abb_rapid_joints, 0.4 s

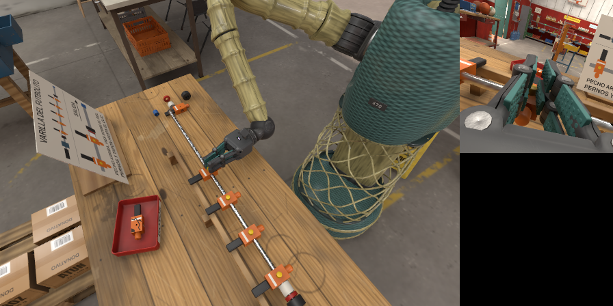R joints 121 41 29 130 -15 84 135, 761 -226 118, 100 -1 2, -1 -100 0, 11. Torso joints 564. Base. Camera 983 157 734, -38 -48 -79, -75 66 -4
MoveAbsJ [121.2,41.0,28.5,130.4,-14.8,83.7,135.2], vmax, fine, tool0;
g_MoveTo 10.9;
Set_torso [564.5];
Set_base [0.0,0.0,0.0];

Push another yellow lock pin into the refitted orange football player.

MoveAbsJ [121.2,41.2,28.6,130.4,-14.7,83.4,135.2], vmax, fine, tool0;
g_MoveTo 29.1;
